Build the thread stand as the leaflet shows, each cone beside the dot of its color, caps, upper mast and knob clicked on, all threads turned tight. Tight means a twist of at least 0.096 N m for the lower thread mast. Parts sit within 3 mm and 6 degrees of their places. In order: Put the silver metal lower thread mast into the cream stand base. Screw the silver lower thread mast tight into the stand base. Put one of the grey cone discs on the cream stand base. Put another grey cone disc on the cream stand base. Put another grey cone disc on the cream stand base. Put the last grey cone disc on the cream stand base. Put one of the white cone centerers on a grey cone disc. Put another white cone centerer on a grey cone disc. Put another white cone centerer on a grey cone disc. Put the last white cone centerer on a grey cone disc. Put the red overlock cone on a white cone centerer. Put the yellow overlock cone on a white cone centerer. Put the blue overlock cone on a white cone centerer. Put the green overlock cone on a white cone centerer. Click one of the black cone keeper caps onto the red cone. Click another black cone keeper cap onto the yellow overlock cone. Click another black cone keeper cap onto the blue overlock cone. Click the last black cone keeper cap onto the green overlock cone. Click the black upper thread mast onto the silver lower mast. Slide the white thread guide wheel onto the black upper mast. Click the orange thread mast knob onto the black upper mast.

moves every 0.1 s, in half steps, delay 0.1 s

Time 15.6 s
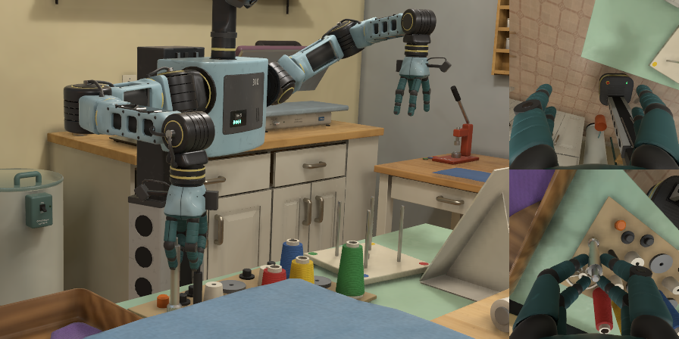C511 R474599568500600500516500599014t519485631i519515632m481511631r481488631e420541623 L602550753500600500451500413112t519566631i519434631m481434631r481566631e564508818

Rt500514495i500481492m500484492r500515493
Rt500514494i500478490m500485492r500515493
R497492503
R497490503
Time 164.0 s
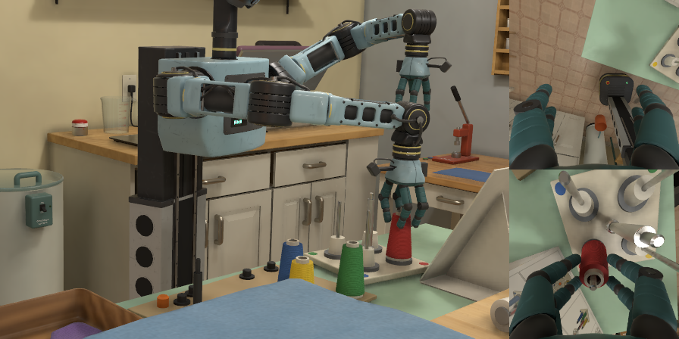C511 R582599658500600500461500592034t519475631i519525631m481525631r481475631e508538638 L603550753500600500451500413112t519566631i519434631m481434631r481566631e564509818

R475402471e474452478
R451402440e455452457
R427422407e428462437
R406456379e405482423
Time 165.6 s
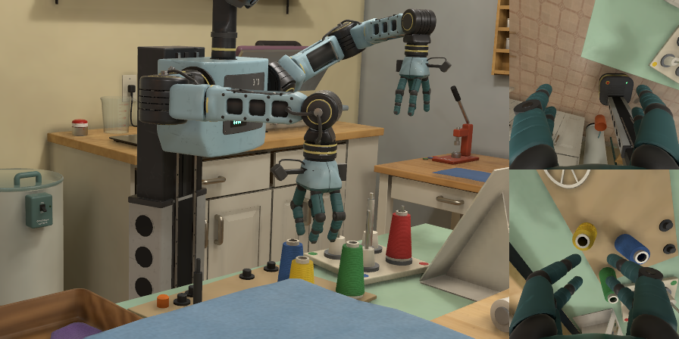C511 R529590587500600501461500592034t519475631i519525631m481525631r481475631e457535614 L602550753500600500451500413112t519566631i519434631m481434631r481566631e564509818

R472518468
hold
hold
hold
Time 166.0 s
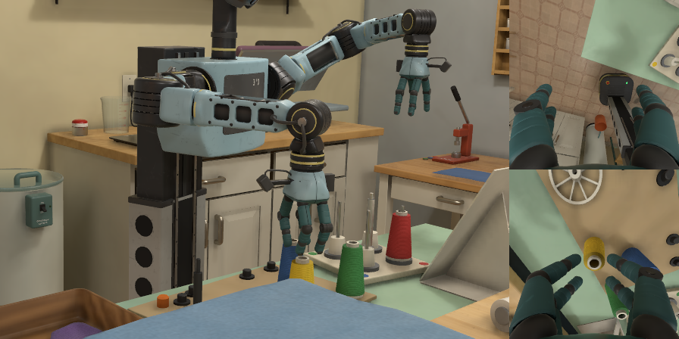C511 R524593582500600500461500592034t519475631i519525631m481525631r481475631e454536613 L603550753500600500451500413112t519566631i519434631m481434631r481566631e564509818

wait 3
R500498503
hold
hold
R500498503
hold
hold
R497514503
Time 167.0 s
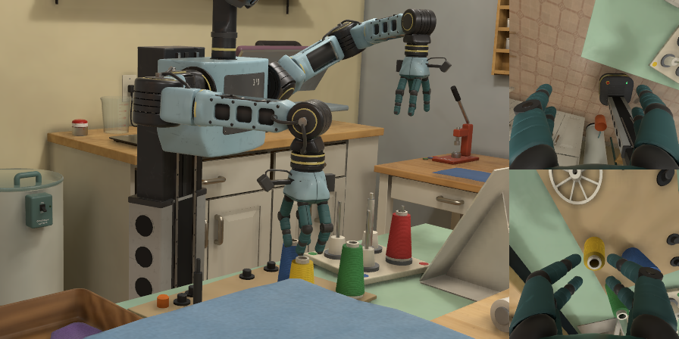C511 R525593582500600500461500592034t519475631i519525631m481525631r481475631e455536613 L603550753500600500451500413112t519566631i519434631m481434631r481566631e564509818

R497528503500498500500
R497542503
R499546502
R499548502
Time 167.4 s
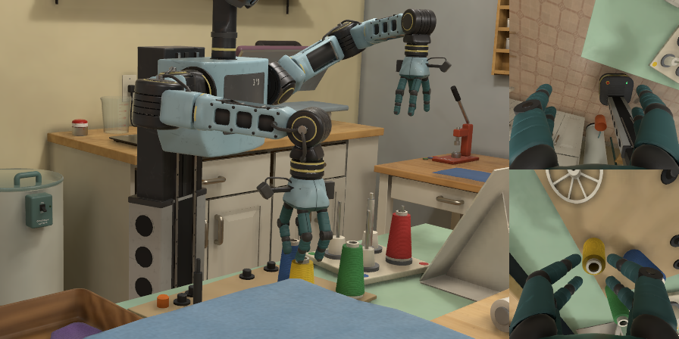C511 R525598582500600500461500592034t519475631i519525631m481525631r481475631e455537613 L603550753500600500451500413112t519566631i519434631m481434631r481566631e564509818

R499542502
R497530503
hold
hold
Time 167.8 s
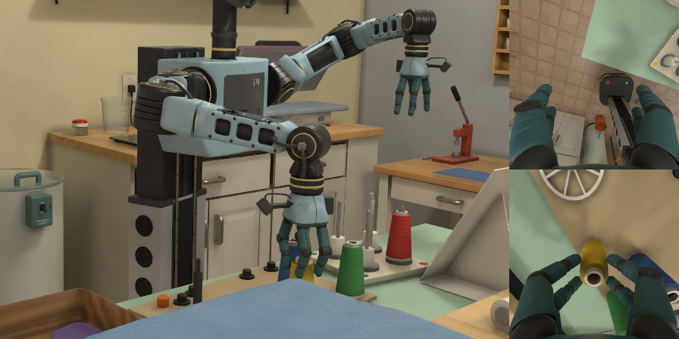C511 R525604582500600500460500592034t519475631i519525631m481525631r481475631e455539613 L603550753500600500451500413112t519566631i519434631m481434631r481566631e564509818

hold
hold
Rt500505500i500495500m500495500r500505500
Rt500502500i500498500m500499500r500501500
Rt500504499i500492498m500493498r500508498
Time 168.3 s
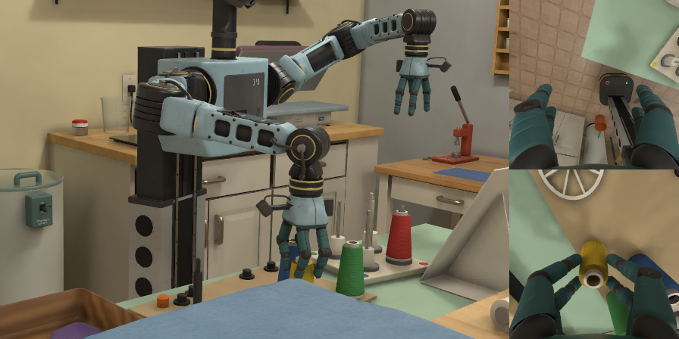C511 R524604582500600500461500592030t519477631i519523631m481523631r481477631e455539613 L603550753500600500451500413112t519566631i519434631m481434631r481566631e564509818

Rt500504500i500496500m500496500r500504500
Rt500503501i500496501m500497501
Rt500503501i500502501m500498501r500498501
Rt500498500m500497500
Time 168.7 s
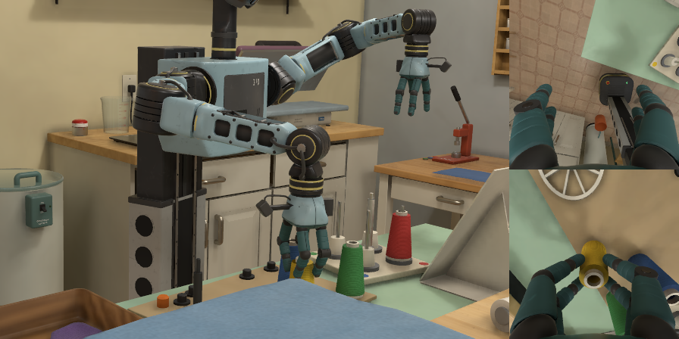C511 R524604582500600500461500592023t519480631i519519631m481520631r481480631e455539613 L603550753500600500451500413112t519566631i519434631m481434631r481566631e564509818

R499500502t500501500i500499500m500500501r500501500
Rt500506498i500490497m500493498r500508498
Rt500511497i500484495m500487496r500514496
R499494502t500508497i500488496m500489496r500511496
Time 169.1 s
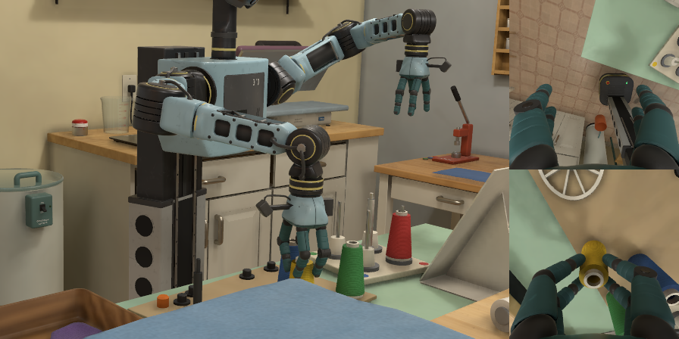C511 R524604582500600500461500592021t519481631i519518631m481518631r481481631e455539613 L602550753500600500451500413112t519566631i519434631m481434631r481566631e564509818

R499472502t500508497i500487495m500488495r500512496
R499444502
R499406502
R500376506m500489496e500462503
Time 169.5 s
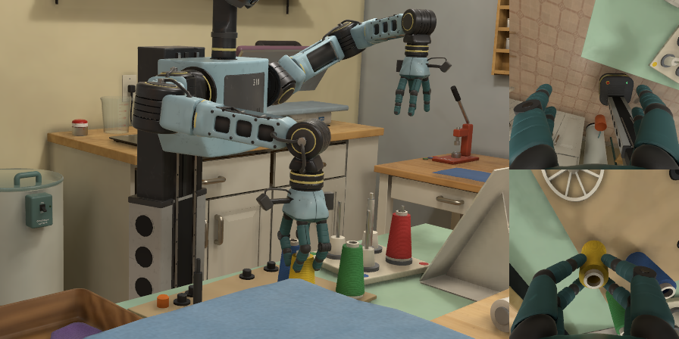C511 R525600582500600500461500592019t519483630i519517630m481517630r481482630e455539613 L603550753500600500451500413112t519566631i519434631m481434631r481566631e564509818

R509362526t499509497i500486495m500487495r500514495
R520362551500498500500t499510497i500484494m500485494r500515494
R539382588t499511496i500482493m500483493r500517493
R554404619500496500500
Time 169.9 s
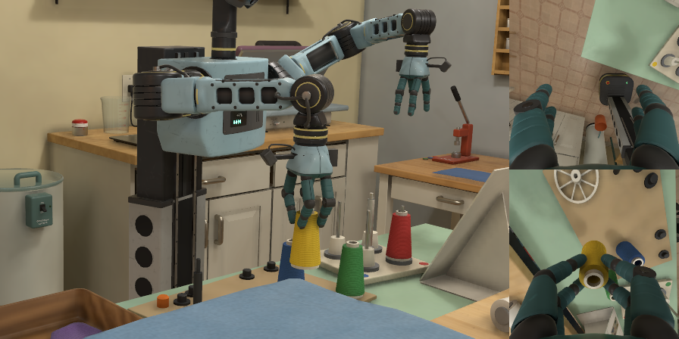C511 R526582584500600500460500592018t519483630i519517630m481517630r481482630e454533614 L602550753500600500451500413112t519566631i519434631m481434631r481566631e564509818

R566432645500494500500
R570452661502492501500e556474508
R574464670502492501500e568470513
R574468673502492501500
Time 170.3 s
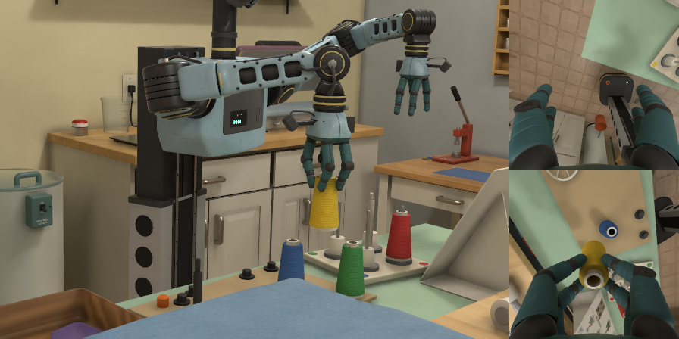C511 R536569607500600499457501590018t519483630i519517630m481517630r481483630e460529614 L603550753500600500451500413112t519566631i519434631m481434631r481566631e564509818

R576472674
R577472675501492498500
R577472675e606470542
R576472677501492498500e610466553
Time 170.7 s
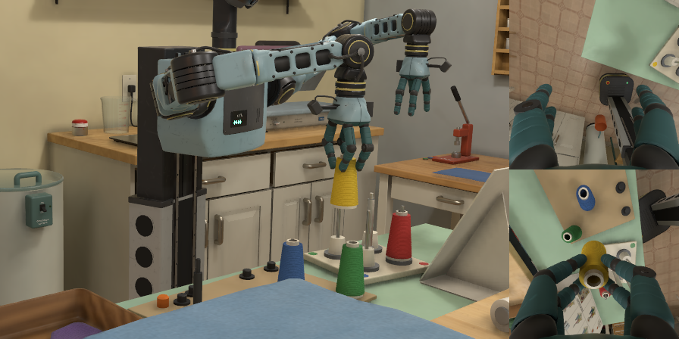C511 R549565633500600499454501589018t519483630i519517630m481517630r481483630e473525617 L603550753500600500451500413112t519566631i519434631m481434631r481566631e564509818

R574472675503492500500
R574476675503492500500
R572488668503494500500
R567508653501494498500e598490585
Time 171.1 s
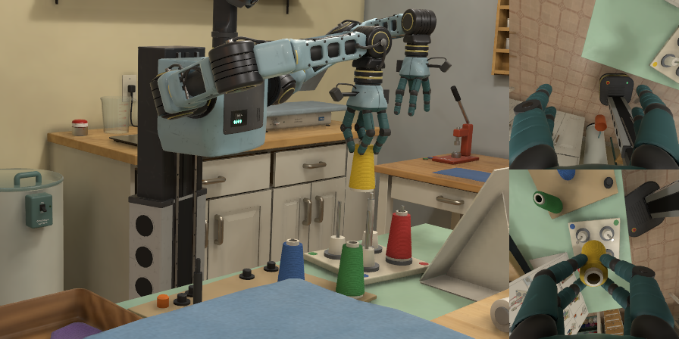C511 R561561659500600499451501587015t519484630i519515630m481515630r481483630e490519626 L603550753500600500451500413112t519566631i519434631m481434631r481566631e564509818

R548534614
R527550573503496497500
R510544535
R501528514
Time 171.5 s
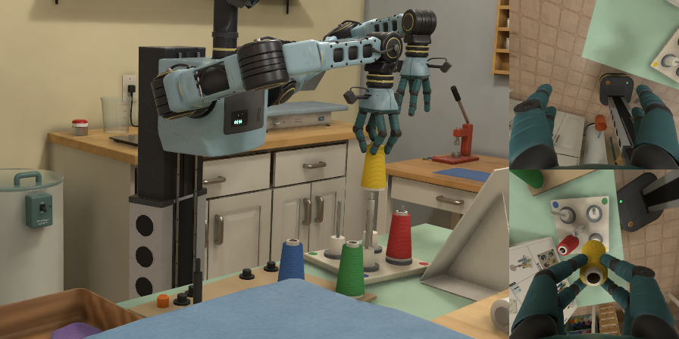C511 R568564676499600499449501586015t519484630i519515630m481515630r481483630e503519637 L603550753500600500451500413112t519566631i519434631m481434631r481566631e564509818

hold
hold
hold
hold
